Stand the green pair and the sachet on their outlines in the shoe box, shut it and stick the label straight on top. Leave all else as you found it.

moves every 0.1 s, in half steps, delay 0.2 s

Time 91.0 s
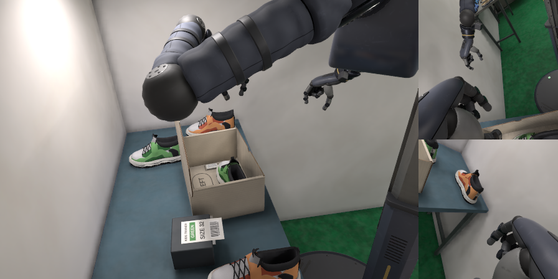C531 R593632512489599508423486562037t515511624i515583625m506544574r490540566l479539559e693560496 L512586455502600502415503447019t515476624i515429625m506456574r490460566l479461560e482548367

L491460521505462496500e497480488
L494466518504462495500
L496474515506464495500
L494478511505464496500
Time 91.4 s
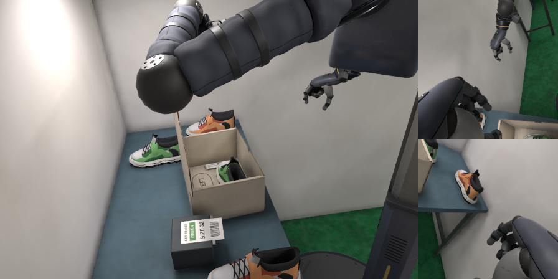C531 R593631512489599508423486562037t515511624i515583625m506544574r490540566l479539559e693560496 L510576461505600506434507425019t515476624i515429625m506456574r490460566l479461560e481544365

L497484508505464496500
L499490504507464498500
L500496503504472498500
L502498501503482500500
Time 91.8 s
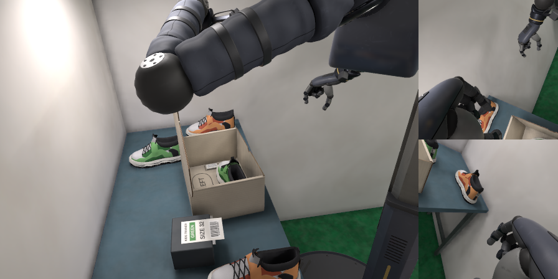C531 R592631512489599508423486562037t515511624i515583625m506544574r490540566l479539559e693560496 L509572464505599511457512410019t515476624i515429625m506456574r490460566l479461560e482543360

hold
hold
hold
B503500499
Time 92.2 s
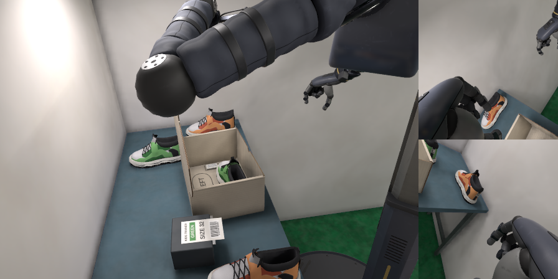C531 R593631512489599508423486562037t515511624i515583625m506544574r490540566l479539559e693560496 L509571464504599514468514406019t515476624i515429625m506456574r490460566l479461560e482543359

B512500495
B525500491
R494502505 B537500486
B547499483
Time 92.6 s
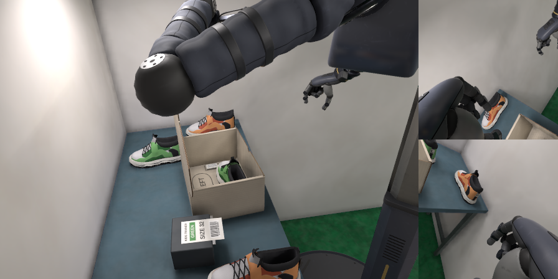C531 R591631514489599509423486563037t515511624i515583625m506544574r490540566l479539559e690560498 L508571466504599514467514407019t515476624i515429625m506456574r490460566l479461560e477543364

B554499479
B559499479
B561499479
L503498500 B560499479
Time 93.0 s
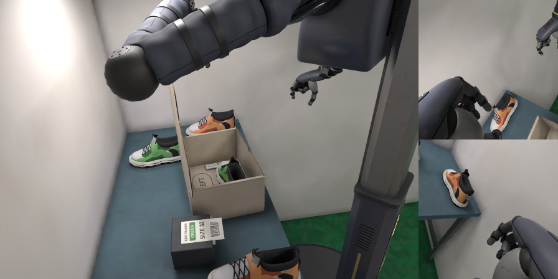C531 R579631529490599509427486567037t515511624i515583625m506544574r490540566l479539559e677560508 L492571486505599513462514409019t515476624i515429625m506456574r490460566l479461560e457543387

B556499480
B550499482
B541499485
B529499490
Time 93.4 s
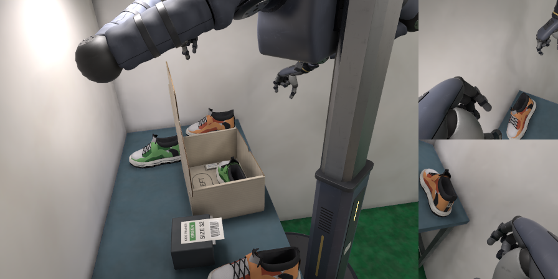C531 R566632548490599509431486571037t515511624i515583625m506544574r490540566l479539559e663560520 L477571510506599513456514411019t515476624i515429625m506456574r490460566l479461560e436543412

B517500495
hold
hold
hold
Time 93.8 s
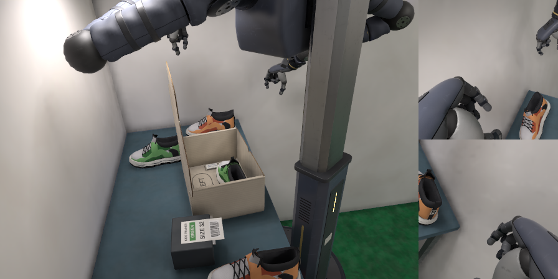C531 R561632557491599509433487573037t515511624i515583625m506544574r490540566l479539559e658560524 L471572522507599512454514412019t515476624i515429625m506456574r490460566l479461560e429543422

hold
hold
L492502504499506502500t500504500i500497500
L486504499498512503500t500505500
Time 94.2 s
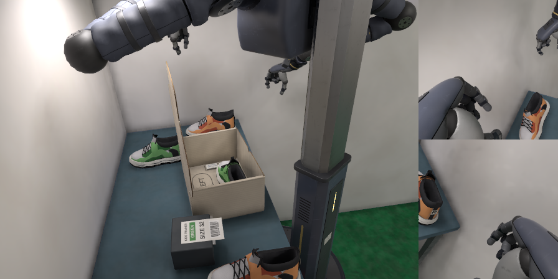C531 R562631555490599510433486573037t515511624i515583625m506544574r490540566l479539559e658560524 L472571520506599513454514412019t515476624i515429625m506456574r490460566l479461560e429543421

L468514493496522505500
L450528490495530506500
L433542489496532509500
L424554490496530509500
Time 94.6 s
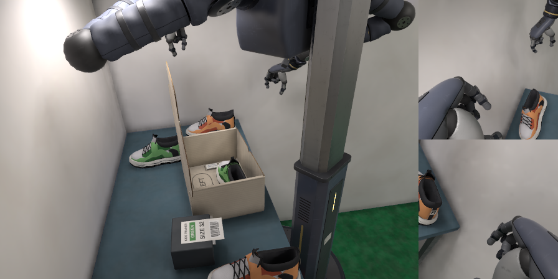C531 R561631556490599510433486573037t515511624i515583625m506544574r490540566l479539559e658560524 L466573520505599510443511419024t515480624i515426625m506456574r490460566l479461560e429543422

L423560489497530508500
L425562486498530509500
L429566484499528512500
L435572483498528513500
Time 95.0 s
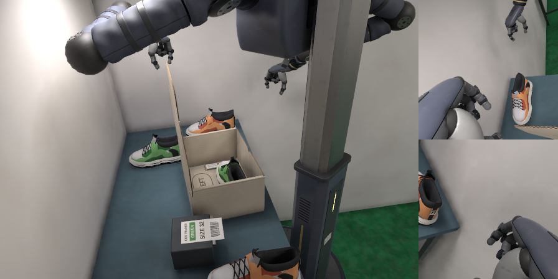C531 R561631556490599510433486573037t515511624i515583625m506544574r490540566l479539559e658560524 L449586517501600507425505434025t515481624i515426625m506456574r490460566l479461560e429545422

L446578482498530513500
L460584480499530514500
L478590476499532514500
L492592474498532513500e507520510
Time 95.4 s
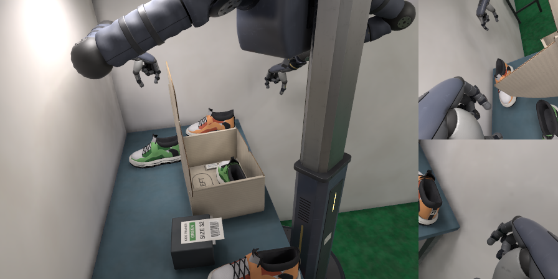C531 R561631556490599510433486573037t515511624i515583625m506544574r490540566l479539559e658560524 L436602513493600506412497452025t515481624i515426625m506456574r490460566l479461560e431550426

L501592473497530510500e509520512
L503588477498528509500
L505580484498522506500
L503568490499514504500
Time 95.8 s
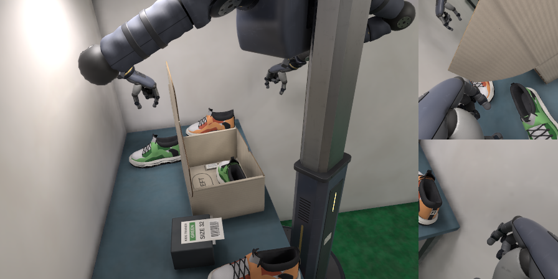C531 R561631556490599510433486573037t515511624i515583625m506544574r490540566l479539559e658560524 L434623507486599507404488475025t515481624i515426625m506456574r490460566l479461560e433555428

L501548496500508503500
L500528497500504500500
L501512498500502500500
L501504498
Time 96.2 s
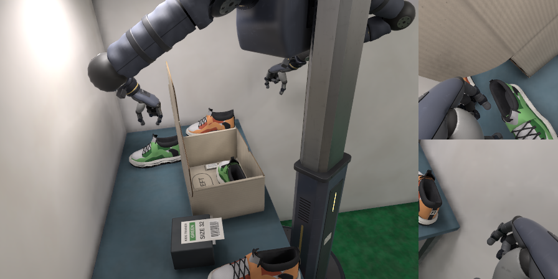C531 R561631556490599510433486573037t515511624i515583625m506544574r490540566l479539559e658560524 L434636506484598508402486484025t515481624i515426625m506456574r490460566l479461560e435559431

hold
hold
L500506500
L500514500
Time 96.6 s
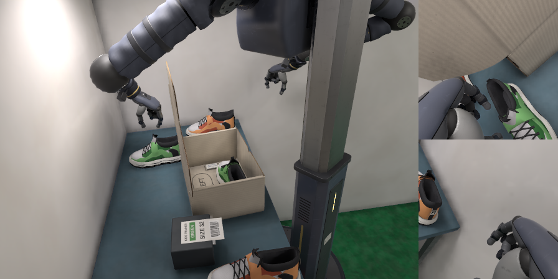C531 R561631556490599510433486573037t515511624i515583625m506544574r490540566l479539559e658560524 L434637505484598508402486485025t515481624i515426625m506456574r490460566l479461560e435560431

L500526500
L500538500500498500500
L500544500
L500546500
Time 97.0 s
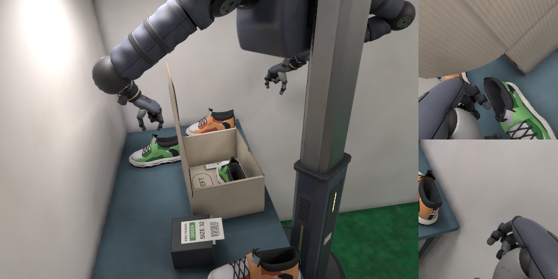C531 R561631556490599510433486573037t515511624i515583625m506544574r490540566l479539559e658560524 L434643505485599508402486484025t515481624i515426625m506456574r490460566l479461560e437562432

L500540500
L500530500
L500520500
L501512498
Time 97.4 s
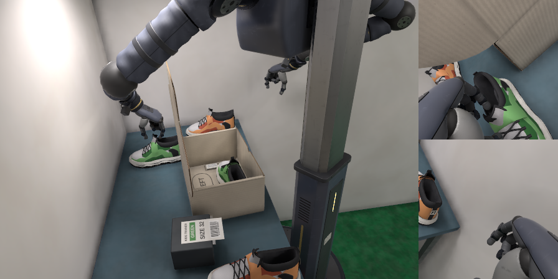C531 R561631556490599510433486573037t515511624i515583625m506544574r490540566l479539559e658560524 L434652505485599508402486484025t515481624i515426625m506456574r490460566l479461560e439566436

L500506500
L500502500
hold
Lt500496500i500504500
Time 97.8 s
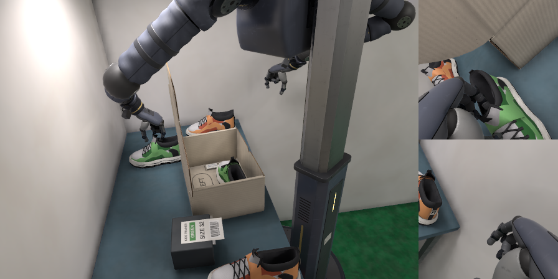C531 R561631556490599510433486573037t515511624i515583625m506544574r490540566l479539559e658560524 L434654505484598508402486484025t515481624i515426625m506456574r490460566l479461560e440567436

Li500505500
Lt500496500i500505500
Lt500497501i500505500
Lt500497501i500505500
Lt500496500i500505500
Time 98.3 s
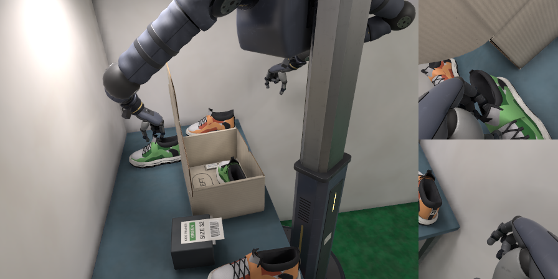C531 R561631556490599510433486573037t515511624i515583625m506544574r490540566l479539559e658560524 L434654505484598508402486484018t515476624i515432625m506456574r490460566l479461560e440567436

Lt500495500i500505500
Lt500494500i500506500
Li500506500
Lt500495500i501506500
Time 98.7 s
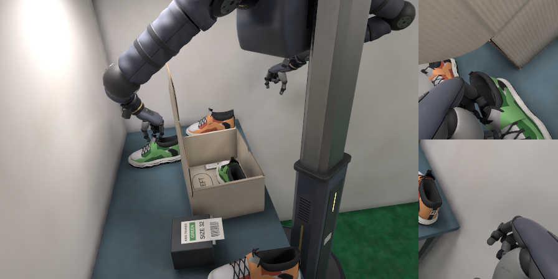C531 R561631556490599510433486573037t515511624i515583625m506544574r490540566l479539559e658560524 L434654505484598508402486484011t515472625i515436626m506456574r490460566l479461560e440567436

Lt500494498i501507498l500500499
Lt501484495i502515494m500500497r500500498l500499498
Lt502475490i504523489r500500497l501500497
Lt503474490i505524489m500500497l501499497
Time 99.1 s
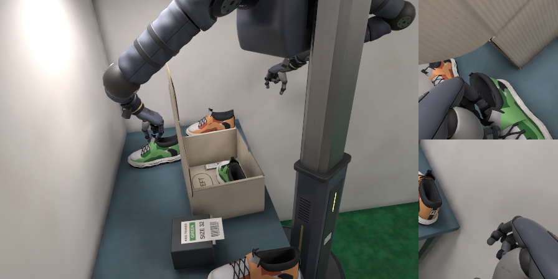C531 R561631556490599510433486573037t515511624i515583625m506544574r490540566l479539559e658560524 L434653505484598508402486484007t515470625i516440626m506456574r490460566l479461559e440567436

Lt503474490i505525489m500500497r500500497
Lm500500497r500500497l500500498
Lm500500497l500500498
Lm500500497r500500497l500500498
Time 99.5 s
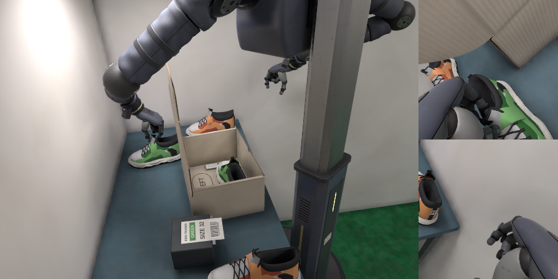C531 R561631556490599510433486573037t515511624i515583625m506544574r490540566l479539559e658560524 L434654505484598508402486484005t515468624i516441625m506456570r491460561l479460556e440567436

hold
L500496500m500500497r499499497l500499498
L499486502
L499470504m500500497l500499498
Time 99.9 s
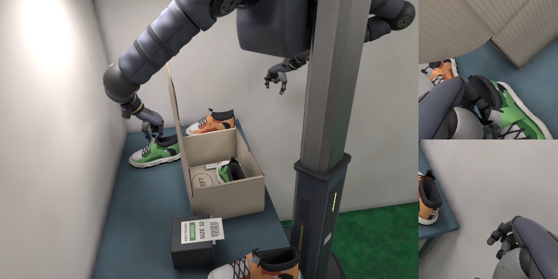C531 R561631556490599510433486573037t515511624i515583625m506544574r490540566l479539559e658560524 L434653505484598508402486484004t515468624i516441625m507456566r490460558l479460553e440567436

L498446516501500498500e481476498
L496426532500500497500m500499498r500499499l500499499
L498424556499500494500
L503436575499500494500
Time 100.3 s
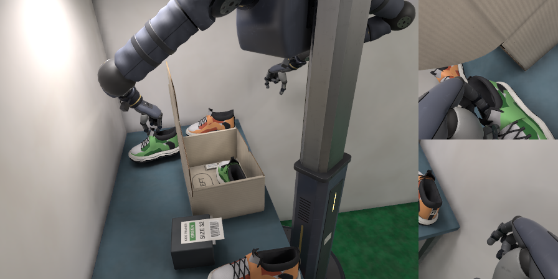C531 R561631556490599510433486573037t515511624i515583625m506544574r490540566l479539559e658560524 L434642509485599508402487484004t515468624i516441625m507455563r490459557l478459552e437562436

L515450586499500494500r500498499
L529458587499502494500
L548456576
L564450558
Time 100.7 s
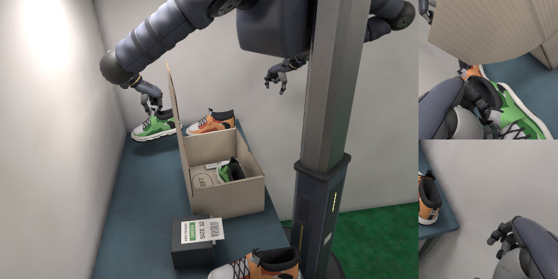C531 R561631556490599510433486573037t515511624i515583625m506544574r490540566l479539559e658560524 L437631527490599507402491485005t515467624i516441625m507455563r490457556l478458551e437560451

L575444537e497488518
L583440523500500500500e494486508
L584438511499500502500
L586438503
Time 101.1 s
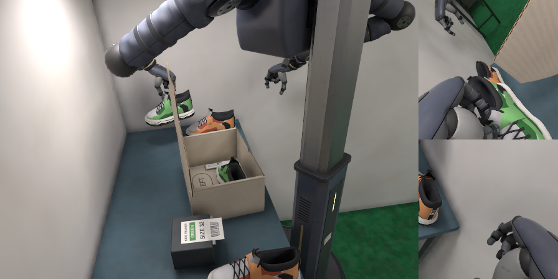C531 R561631556490599510433486573037t515511624i515583625m506544574r490540566l479539559e658560524 L453619537490599507402491485005t515467624i516441625m507455563r490457556l478458551e437558456

L585438497499500502500
L586438495
L586438490500498503500
L586438485
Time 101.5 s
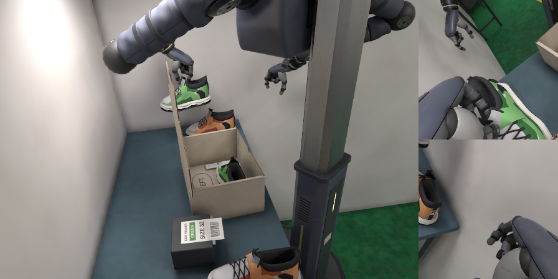C531 R561631556490599510433486573037t515511624i515583625m506544574r490540566l479539559e658560524 L472605537488599507402489485005t515467624i516441625m507455563r490457556l478458551e436556457

L585440484499500502500
L586440483499500502500
L587442481
L584442479500500500500e507484540
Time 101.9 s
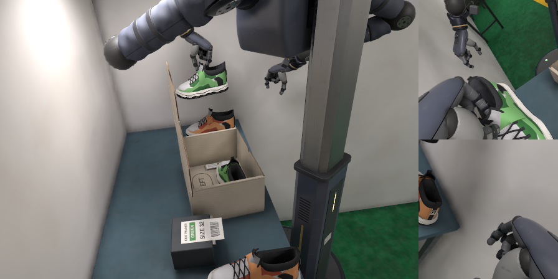C531 R561631556490599510433486573037t515511624i515583625m506544574r490540566l479539559e658560524 L491591533486599507402487485005t515467624i516441625m507455563r490457556l478458551e437554462

L584442476502500501500e509480544
L586446473
L583450473
L576456472500500500500
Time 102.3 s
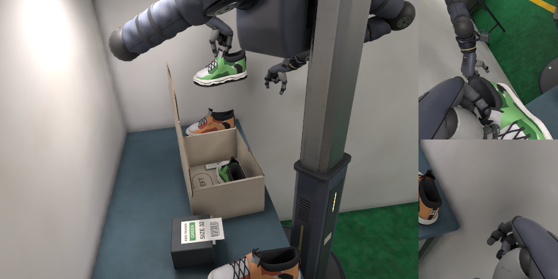C531 R561631556490599510433486573037t515511624i515583625m506544574r490540566l479539559e658560524 L510579528485599507402486485005t515467624i516441625m507455563r490457556l478458551e439551472

L557468478
L535482487
L518492493
hold
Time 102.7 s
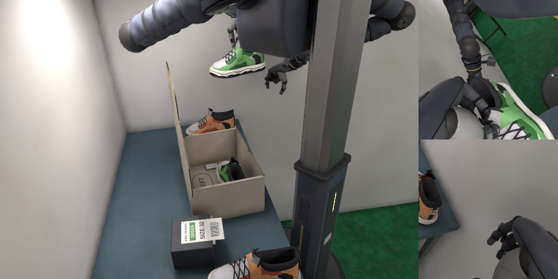C531 R562631556490599510433486573037t515511624i515583625m506544574r490540566l479539559e658560524 L524572523484598508402486484005t515467624i516441625m507455563r490457556l478458551e444549481

hold
hold
hold
R506506499500502500500
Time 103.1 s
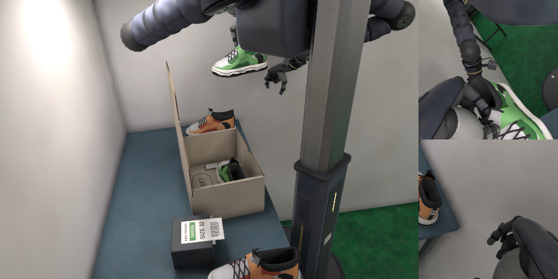C531 R561631556490599510433486573037t515511624i515583625m506544574r490540566l479539559e658560524 L524571523485599507402486485005t515467624i516441625m507455563r490457556l478458551e444549481

R515520496501508498500e500504490
R528538493500516497500e500506480
R540556487500520497500e498508466
R551568476502524497500e498508456
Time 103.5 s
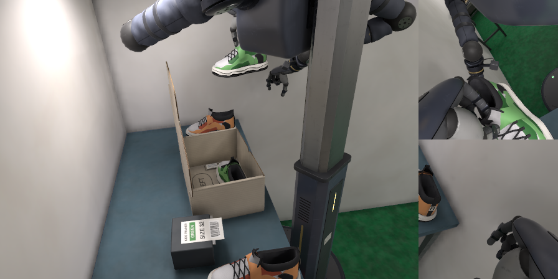C531 R565636555492599510438487577037t515511624i515583625m506544574r490540566l479539559e658561521 L524571523485599507402486485005t515467624i516441625m507455563r490457556l478458551e444549481

R559574462502526497500e498510450
R562576449501524498500e496508446
R558570436503520500500e494506442
R550562428502514501500e492504444
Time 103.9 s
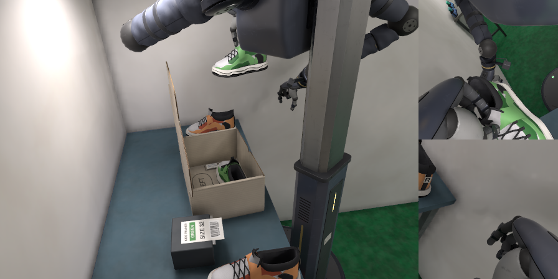C531 R577652547496599512453487587037t515511624i515583625m506544574r490540566l479539559e658563511 L524571523485599507402486485005t515467624i516441625m507455563r490457556l478458551e444549481

R541552426500510503500e492502451
R532540431499508502500e493500460
R521526443499504502500
R512516461499502502500
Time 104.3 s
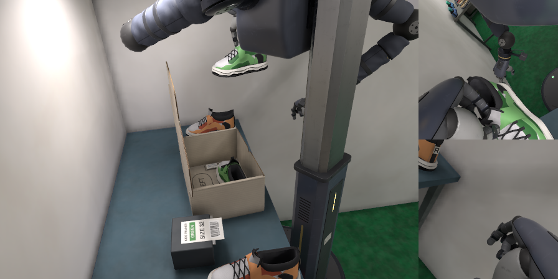C531 R587664531496599513461486591037t515511624i515583625m506544574r490540566l479539559e656563499 L524571523485599507402486485005t515467624i516441625m507455563r490457556l478458551e444549481

R505508484
hold
R500500500499500502500
hold
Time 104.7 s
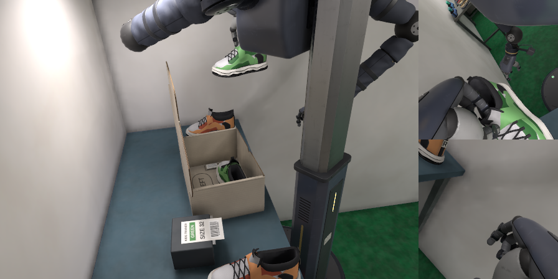C531 R588666526495599513462486591037t515511624i515583625m506544574r490540566l479539559e655563497 L524571523485599507402486485005t515467624i516441625m507455563r490457556l478458551e444549481

hold
B500500503
B499500510
B498500519
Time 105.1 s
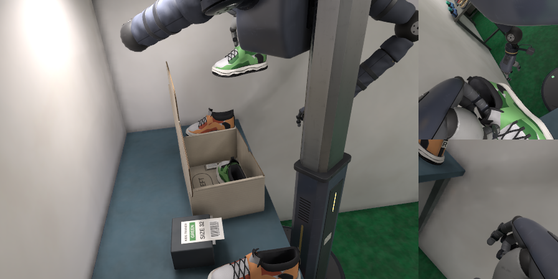C531 R588666526494599513462486591037t515511624i515583625m506544574r490540566l479539559e655563497 L524571523485599507402486484005t515467624i516441625m507455563r490457556l478458551e444549481

B498500529
L500498497 B497500538
B496500546
B496500553
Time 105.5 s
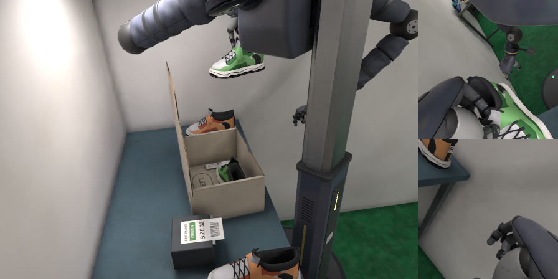C531 R584666528493599512454486588037t515511624i515583625m506544574r490540566l479539559e653563504 L520571519484599506404486476005t515467624i516441625m507455563r490457556l478458551e443549471

R498500499 B495500560
L498500499 B494500566
B494500571
R500498500 B494500574
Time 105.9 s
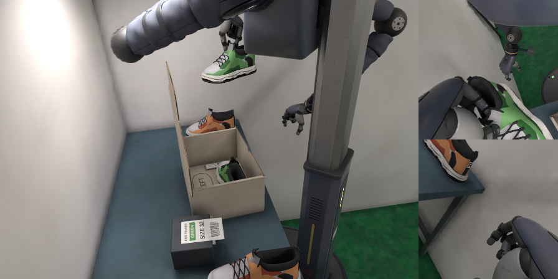C531 R573666530491599511439486578037t515511624i515583625m506544574r490540566l479539559e645563519 L512571509483599503410486459005t515467624i516441625m507455563r490457556l478458551e445549448

B494500577
R500500500 B494499579
B494499580
B493499579
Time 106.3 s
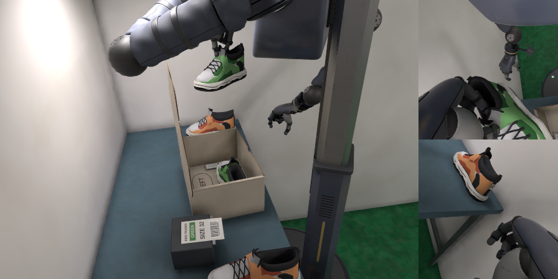C531 R558666529489599508423486562037t515511624i515583625m506544574r490540566l479539559e631563536 L504571495483599499422486439005t515467624i516441625m507455563r490457556l478458551e454549420

L501498498 B493500577
B494500574
B494500571
B495500565
